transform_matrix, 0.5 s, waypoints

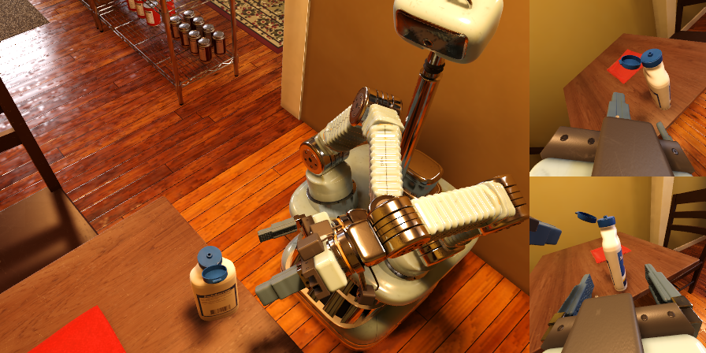R 533 97 124, 91 -39 -14, -39 -92 0, 94. L 612 170 205, 83 -36 -42, -55 -60 -58, 0. Camera 820 410 871, -41 -49 -77, -76 65 0
right matrix: 0.131 -0.395 0.909 0.533 -0.052 -0.919 -0.391 0.097 0.990 0.004 -0.141 0.124; gripper: 0.094
left matrix: 0.043 -0.550 0.834 0.612 -0.717 -0.598 -0.357 0.170 0.696 -0.583 -0.420 0.205; gripper: 0.000

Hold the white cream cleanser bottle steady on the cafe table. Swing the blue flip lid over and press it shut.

right matrix: 0.131 -0.395 0.909 0.547 -0.052 -0.919 -0.391 0.094 0.990 0.004 -0.141 0.119
left matrix: 0.043 -0.550 0.834 0.620 -0.717 -0.598 -0.357 0.166 0.695 -0.583 -0.421 0.206
